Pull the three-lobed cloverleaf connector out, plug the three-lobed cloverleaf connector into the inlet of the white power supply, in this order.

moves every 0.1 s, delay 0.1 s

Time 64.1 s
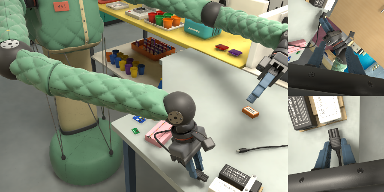C534 R538655370530594485434510425023e402588424 L574607396435552445488421439044e577593549

R501501499
R502499499
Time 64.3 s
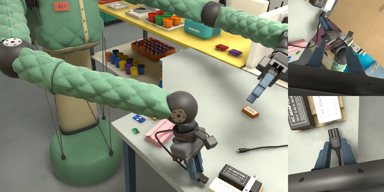C534 R538656370527594479436501423023e403587425 L574607396435552445488421439044e577593549

R501498498
R501498499
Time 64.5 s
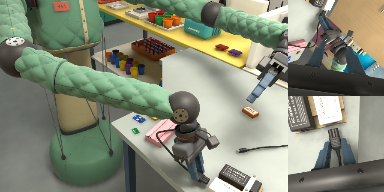C534 R539656369526594478436500423023e405587426 L574607396435552445488421439044e577593549

hold
hold
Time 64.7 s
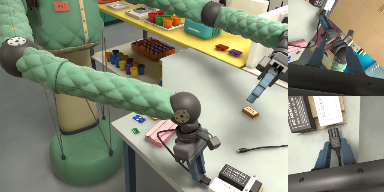C534 R539656369526594478436500423023e406587426 L574607396435552445488421439044e577593549

hold
hold
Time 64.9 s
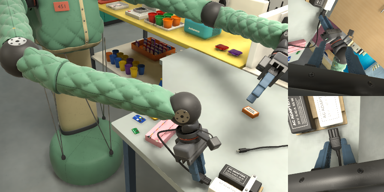C534 R539656369526594478436500423023e406587426 L574607396435552445488421439044e577593549

R499498500
R500498499499500500500
